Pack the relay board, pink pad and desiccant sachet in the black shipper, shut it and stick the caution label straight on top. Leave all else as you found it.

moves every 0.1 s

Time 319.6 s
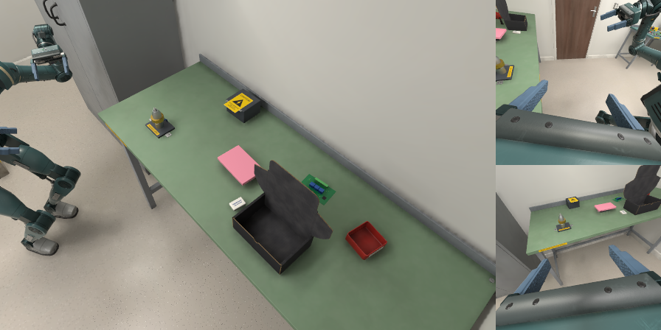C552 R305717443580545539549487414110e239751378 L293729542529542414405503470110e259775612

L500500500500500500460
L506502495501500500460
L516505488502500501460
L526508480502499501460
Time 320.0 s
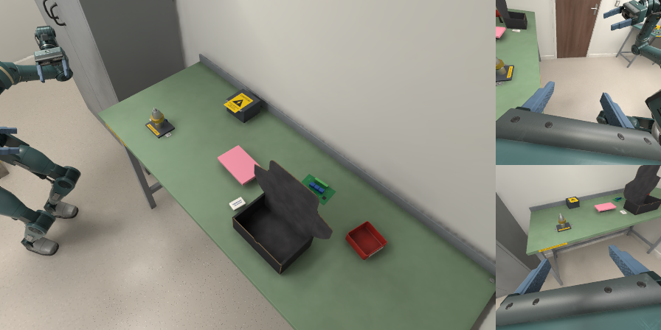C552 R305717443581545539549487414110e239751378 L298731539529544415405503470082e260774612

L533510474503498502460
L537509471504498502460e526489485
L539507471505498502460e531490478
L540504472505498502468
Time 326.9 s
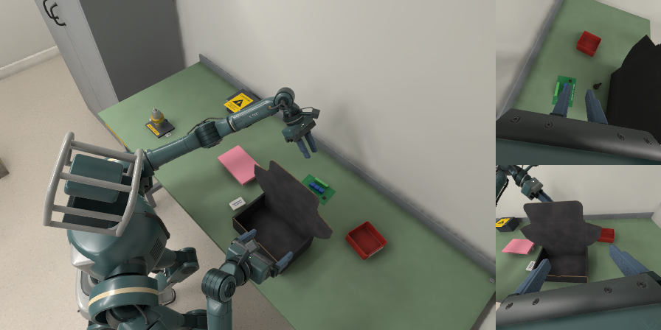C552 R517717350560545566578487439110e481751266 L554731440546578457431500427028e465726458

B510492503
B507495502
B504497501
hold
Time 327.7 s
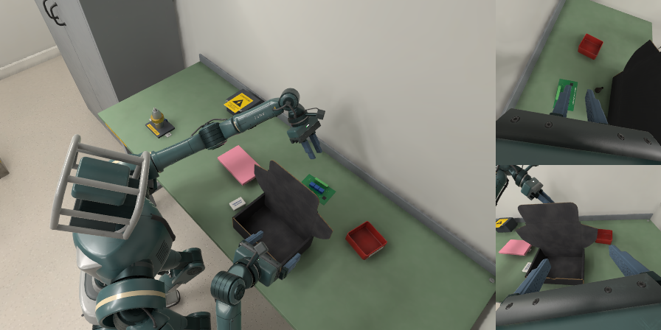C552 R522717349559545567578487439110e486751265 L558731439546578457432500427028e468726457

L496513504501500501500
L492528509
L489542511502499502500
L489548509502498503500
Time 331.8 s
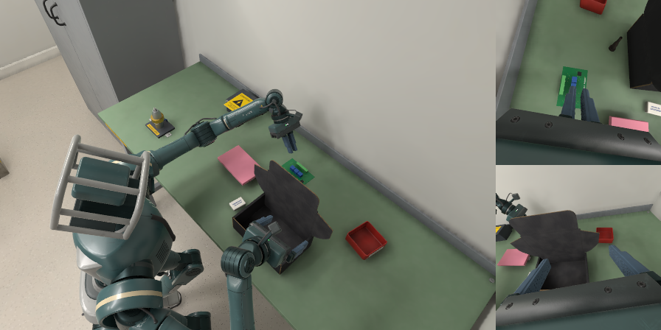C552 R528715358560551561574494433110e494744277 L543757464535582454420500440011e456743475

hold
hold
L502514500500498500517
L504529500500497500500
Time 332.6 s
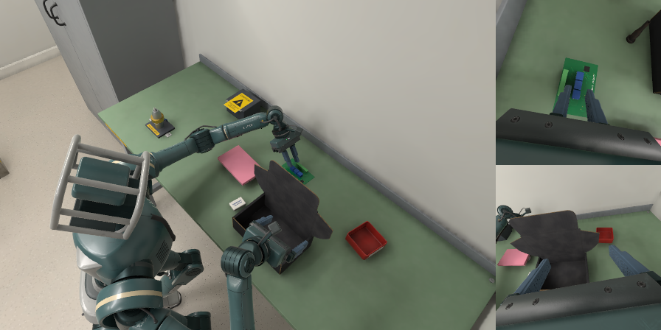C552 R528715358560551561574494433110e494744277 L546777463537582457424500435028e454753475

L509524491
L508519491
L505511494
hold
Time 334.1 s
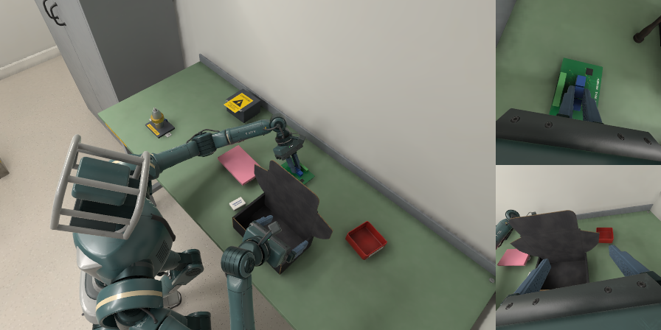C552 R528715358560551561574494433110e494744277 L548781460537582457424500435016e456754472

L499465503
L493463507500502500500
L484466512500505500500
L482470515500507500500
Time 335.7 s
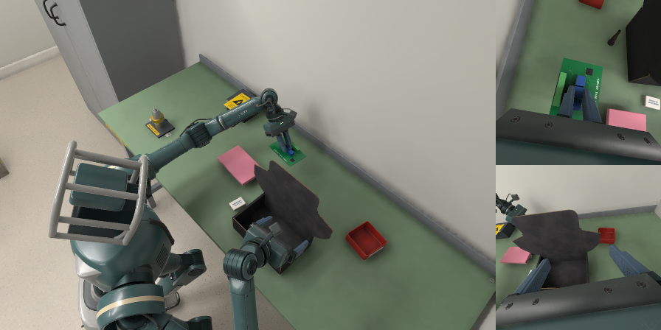C552 R528715358558551564576494436110e497744275 L537758467535582454421500439016e452741472

B495479523
B494475527
B493473530
B493470533
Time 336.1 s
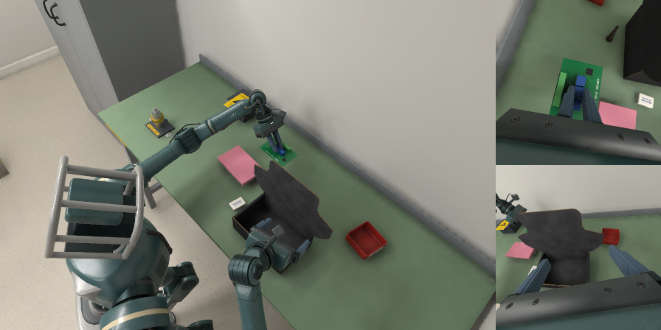C552 R528715357552551568582494443110e504744273 L527758467539582458426500433016e443741465

B493468535
B492466537
B492465538
B492464540
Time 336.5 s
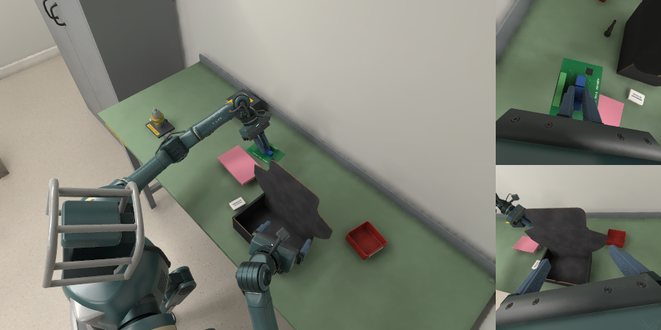C552 R528715357545551573587494451110e514744270 L517758465543582462433500425016e432741454

B492463541
B491462542
B491462542
B492462542
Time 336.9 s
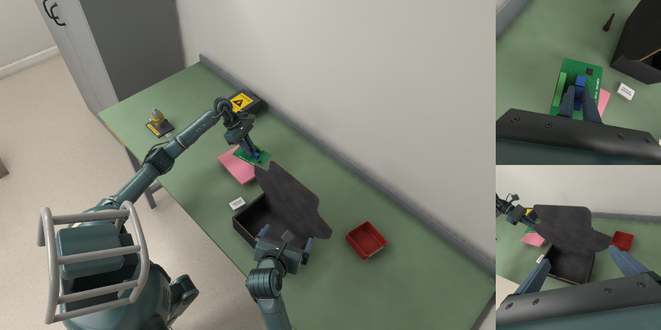C552 R528715356534551579593494464110e526744268 L501758462548582468445500417016e420741440

B492462541
B492463540
B492465538
B492467537
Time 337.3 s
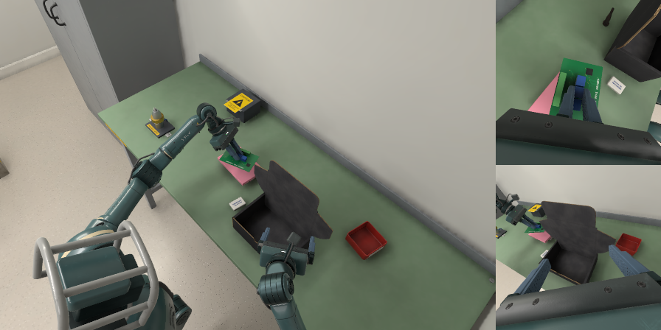C552 R529715355524551582597494476110e538744268 L489758457551582474456500410016e411741426

B492469535
B493471532
B494474528
B495477525
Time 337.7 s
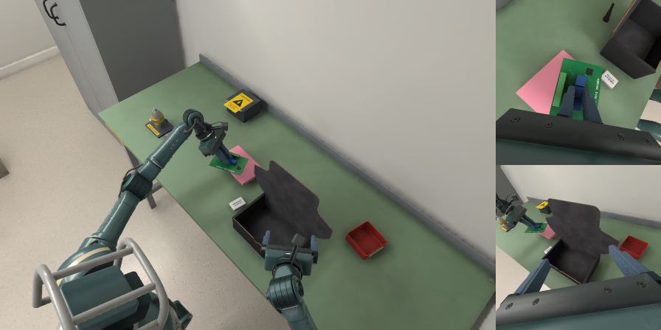C552 R530715355517551584599494484110e547744268 L481758453553582479463500407016e405741413

B495480523
B496483519
B496486515
B497490511
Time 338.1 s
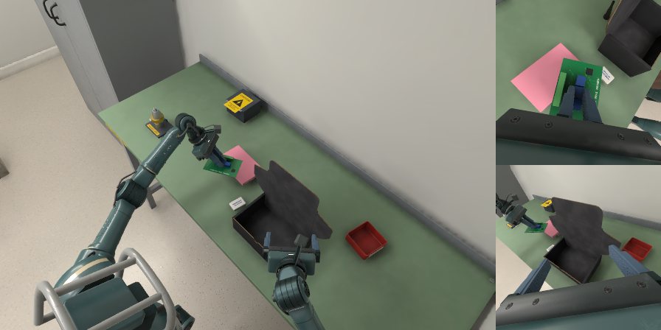C552 R530715355511551585599494491110e552744269 L475758449555582483469500405016e402741405

B498494507
hold
hold
hold
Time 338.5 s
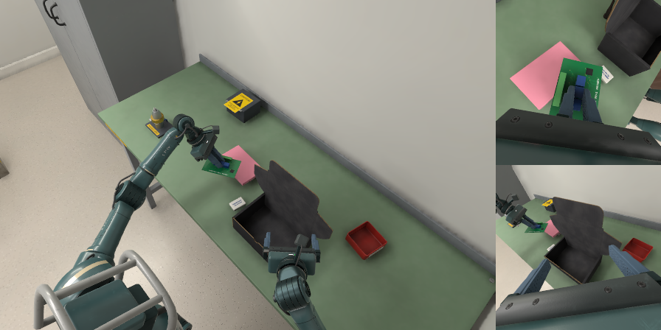C552 R530715355510551585599494492110e553744270 L474758449555582483470500405016e402741403

hold
hold
L499499487500502500500
L500497472500505500500
L506495461500508500500
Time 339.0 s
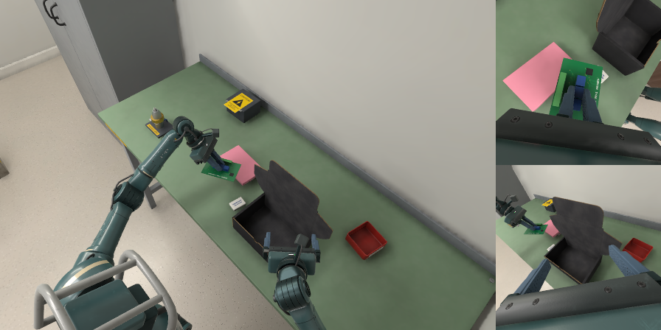C552 R530715355510551585599494492110e553744270 L474757445554582482468500405016e398745404

L513493455500510500500
L520492454500510500500
L526492456499510500500
L530493459499510500500
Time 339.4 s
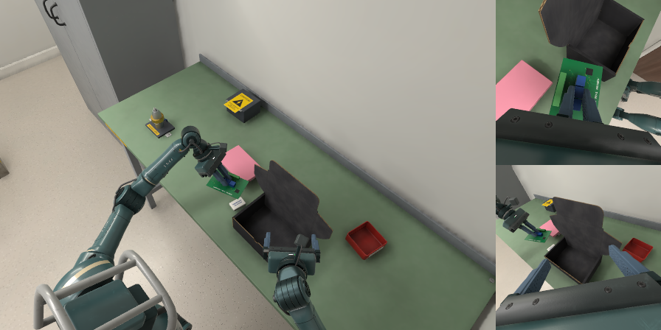C552 R530715355510551585599494492110e553744270 L483754424551582474453500411016e401748403

L533494461500510500500
L534497463500509500500
L535499464500509500500
L536501465500509499500
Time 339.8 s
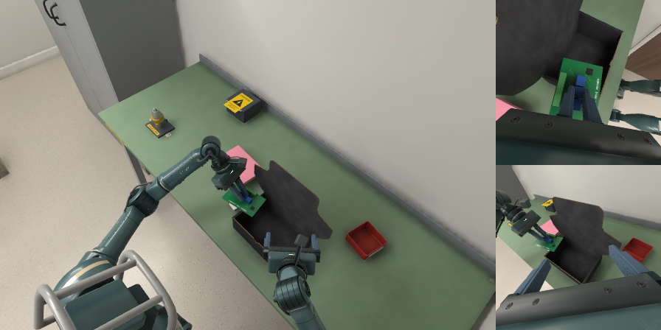C552 R530715355510551585599494492110e553744270 L498753407546582466441500419016e413746400

L537504466500509499500
L537508467500509500500e536498484
L535509468500509500500
L530509473500507500500
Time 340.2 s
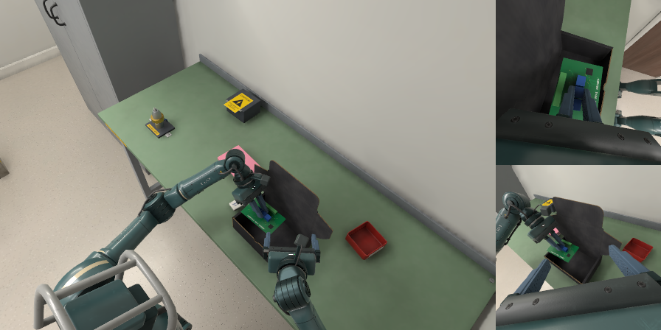C552 R530715355510551585599494492110e553744270 L514756392541582460430500429016e428745393

L523508481500505500500
L513505490500503499500
hold
L499500500
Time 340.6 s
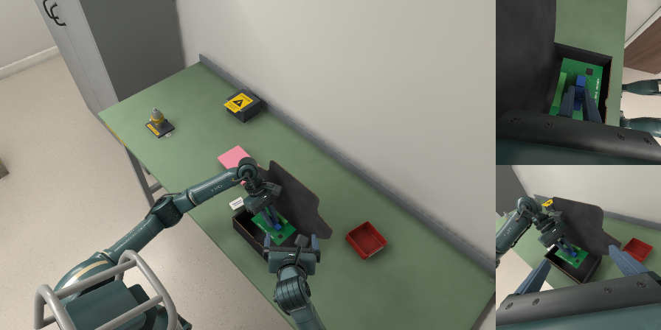C552 R530715355510551585599494492110e553744270 L521758387539582458426500432016e434744390

hold
L500502501
L501513503
L502525505
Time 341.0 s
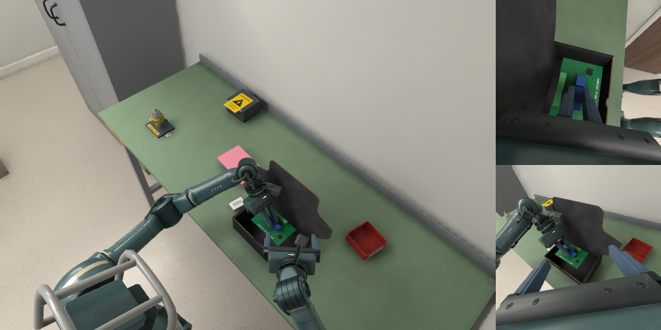C552 R530715355510551585599494492110e553744270 L521760387539582458426501432016e433745390

L503533506
L503536506
L502533504
L502526503
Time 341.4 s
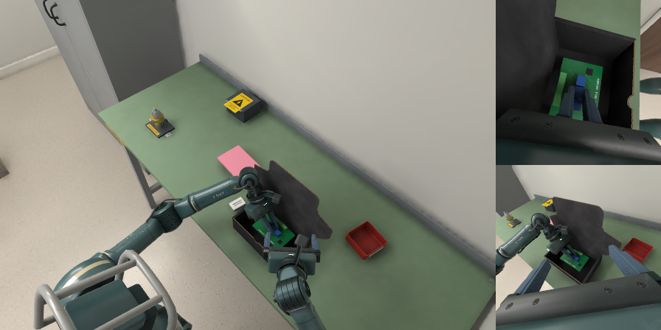C552 R530715355510551585599494492110e553744270 L522775389539582458426500432016e432752389

L501521501
L500518500
L500511500
hold
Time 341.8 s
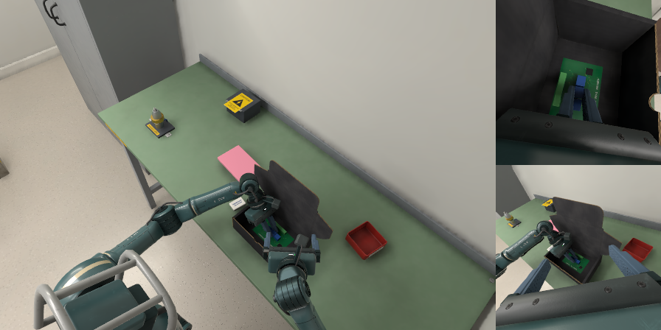C552 R530715355510551585599494492110e553744270 L522783390539582458426500432016e432756389

L500500500
hold
L500500500500500500512
hold
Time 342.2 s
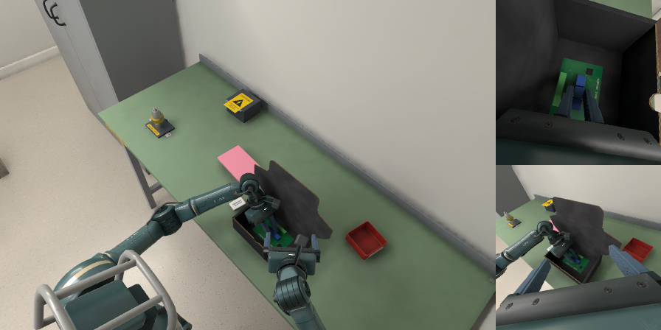C552 R530715355510551585599494492110e553744270 L522783390539582458426500432024e432756389

hold
hold
L500498500
L497487503
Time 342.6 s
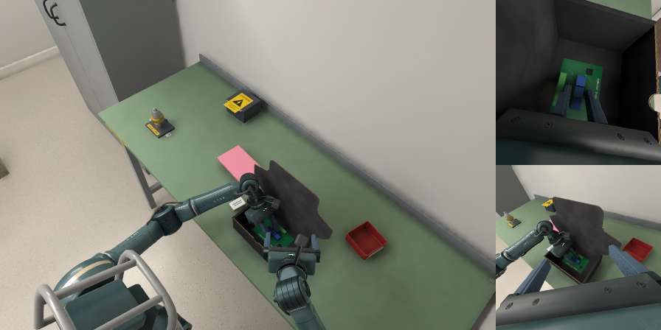C552 R530715355510551585599494492110e553744270 L522782390539582458426500432028e432756389

L494474507
L492462508
L492455508501499500500
L489456510504499498500e495481507
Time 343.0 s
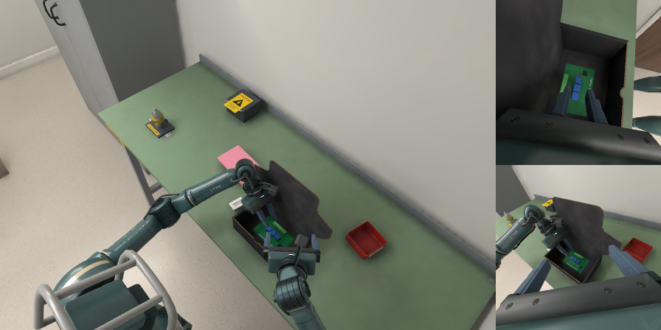C552 R530715355510551585599494492110e553744270 L519765393540582459427502432028e431748391

L484461513508498496500e488489510
L480474515511497494500e476499514
L478484518514496492500
L478492520515495492500
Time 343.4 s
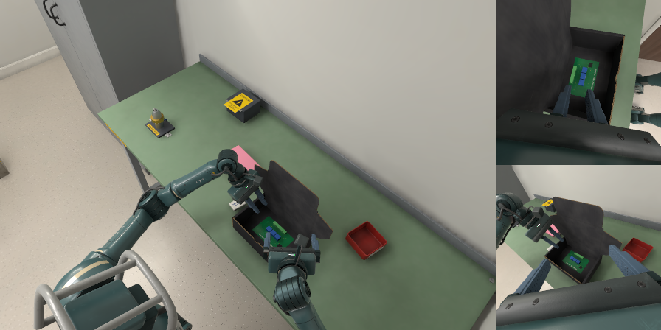C552 R530715355510551585599494492110e553744270 L511754400549584475431519430028e421746397

L478495521515495492500
L479498523515496492500
L479499525515496492500
L479502525515496492500
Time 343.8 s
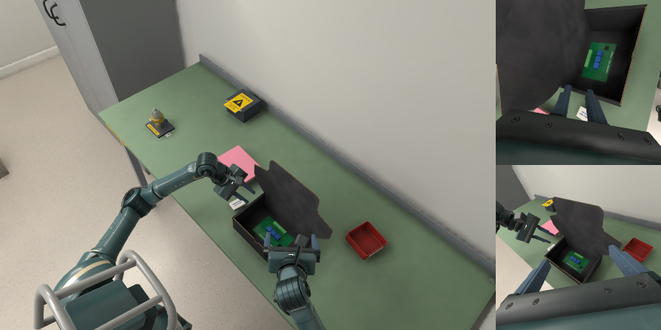C552 R530715355510551585599494492110e553744270 L501753410560580498440543433028e406750402

L479503526516496492500
L479505526515495492500
L480507527515495492500
L480508527515496492500
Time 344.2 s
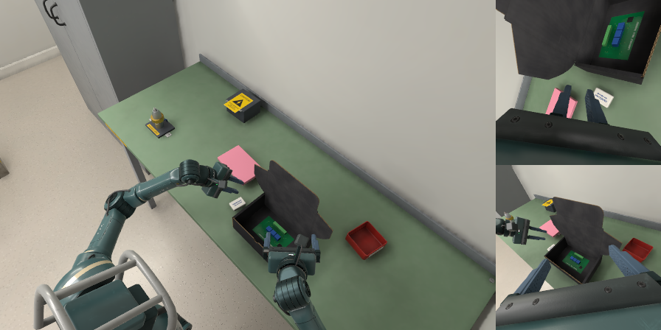C552 R530715355510551585599494492110e553744270 L491756423570568523452568444028e390755402

L481509527515496492500
L482510527515495491500
L482511527516495491500e468516490
L482512526516495492500
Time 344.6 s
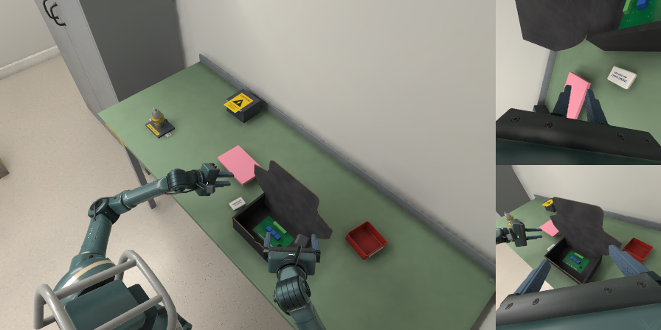C552 R530714355510551585599494492110e553744270 L482760435575551542466585460028e375761399

L482513525515495492500
L482513523515495492500
L483513522515496492500
L485512520514496492500
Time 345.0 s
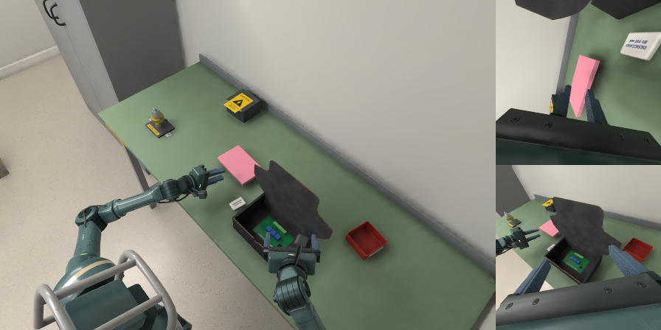C552 R530715355510551585599494492110e553744270 L475766445577530557479595479028e363767394

L487511516512496493500
L493507509507498496500
hold
L500500501
hold
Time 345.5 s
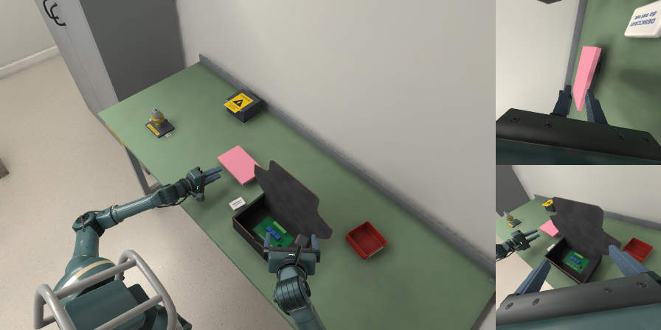C552 R530715355510551585599494492110e553744270 L472768448577521561484598487028e360772390

L501500501500500500530
L504503504
L508506508
L512508511
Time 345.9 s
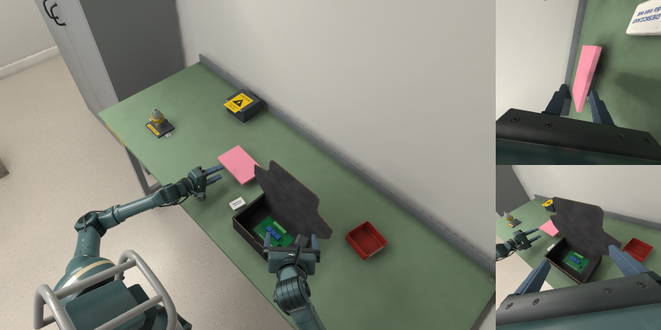C552 R530715355510551585599494492110e553744270 L473769449577521561484598487043e363772390

L514509513500499500500
L513507512
L512505510
L511504509
